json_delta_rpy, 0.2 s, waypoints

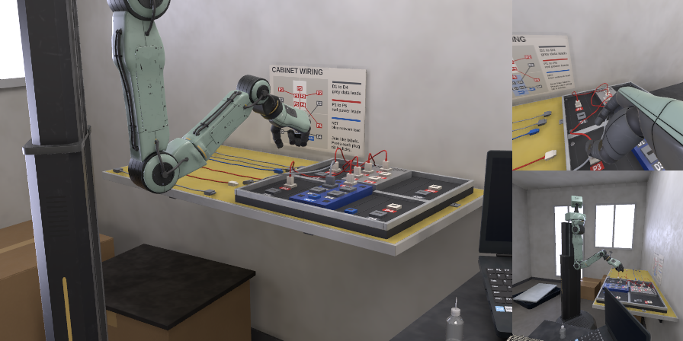R 482 285 160, 1 57 -82, 100 1 2, 20, tips 19 29 149, 20 83 150, 8 53 89, -14 48 79. Base. Camera 111 -1481 531, 15 96 -24, 99 -16 -2

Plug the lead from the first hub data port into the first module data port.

{"arm": {"position": {"x": -22.7, "y": 40.0, "z": -9.2}, "rotation": {"roll": -1.6, "pitch": 0.4, "yaw": 17.3}, "grip": 0.17, "thumb": {"thumb_x": 0.6, "thumb_y": 0.0, "thumb_z": 0.0}, "index": {"index_x": -0.6, "index_y": -0.8, "index_z": -0.1}, "middle": {"middle_x": 0.0, "middle_y": 0.0, "middle_z": 0.1}, "ring": {"ring_x": 0.0, "ring_y": 0.4, "ring_z": -0.3}}, "base": {"forward": -0.9, "left": 0.0, "turn_left": 0.0}}
